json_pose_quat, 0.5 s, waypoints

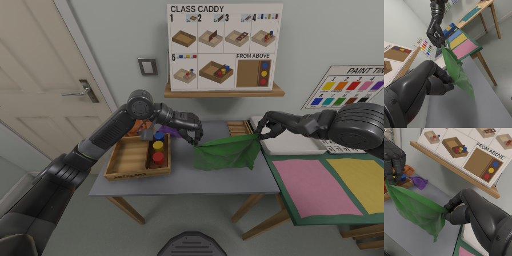R 407 -233 274, 14 30 -94, 95 22 21, 0, tips 15 38 125, 24 49 125, 7 49 126, -10 43 56, -22 42 51. L 405 -13 242, 3 -26 -97, -9 96 -26, 0, tips 15 -40 126, 24 -50 126, 7 -48 126, -10 -43 56, -22 -42 51. Base. Head 0 42. Camera 93 -2 613, 72 0 -70, 0 -100 0
{"right": {"position": [0.407, -0.233, 0.274], "rotation": [0.037, -0.602, -0.781, -0.162], "gripper": 0.000, "thumb": [0.015, 0.038, 0.125], "index": [0.024, 0.049, 0.125], "middle": [0.007, 0.049, 0.126], "ring": [-0.010, 0.043, 0.056], "little": [-0.022, 0.042, 0.051]}, "left": {"position": [0.405, -0.013, 0.242], "rotation": [0.010, -0.049, 0.990, -0.130], "gripper": 0.000, "thumb": [0.015, -0.040, 0.126], "index": [0.024, -0.050, 0.126], "middle": [0.007, -0.048, 0.126], "ring": [-0.010, -0.043, 0.056], "little": [-0.022, -0.042, 0.051]}, "base": [0.000, 0.000, 0.000], "head": [-0.001, 0.732]}

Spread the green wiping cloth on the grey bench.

{"right": {"position": [0.399, -0.227, 0.246], "rotation": [0.027, -0.605, -0.780, -0.158], "thumb": [0.016, 0.052, 0.121], "index": [0.022, 0.044, 0.123], "middle": [0.006, 0.042, 0.123], "little": [-0.021, 0.042, 0.051]}, "left": {"position": [0.394, -0.007, 0.214], "rotation": [0.010, -0.064, 0.989, -0.130], "thumb": [0.016, -0.054, 0.121], "index": [0.023, -0.046, 0.123], "middle": [0.006, -0.042, 0.123]}}
